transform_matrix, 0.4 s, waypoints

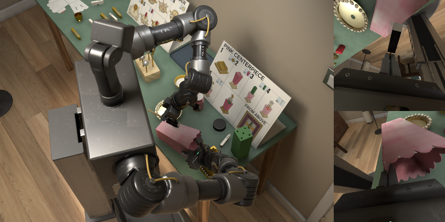R 280 124 46, -48 67 -56, 82 58 0, 2. L 220 226 203, -47 17 -86, -46 -89 8, 3. Base. Camera 91 -679 1565, 9 56 -82, 97 -24 -6
right matrix: -0.325 0.817 -0.477 0.280 0.461 0.577 0.674 0.124 0.826 0.000 -0.564 0.046; gripper: 0.002
left matrix: 0.754 -0.455 -0.474 0.220 -0.429 -0.887 0.169 0.226 -0.498 0.076 -0.864 0.203; gripper: 0.003
base: 0.000 0.000 0.000

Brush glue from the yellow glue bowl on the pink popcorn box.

right matrix: -0.335 0.811 -0.480 0.280 0.457 0.585 0.670 0.124 0.824 0.005 -0.567 0.045; gripper: 0.000
left matrix: 0.664 -0.411 -0.625 0.156 -0.357 -0.908 0.219 0.289 -0.658 0.077 -0.749 0.169; gripper: 0.000
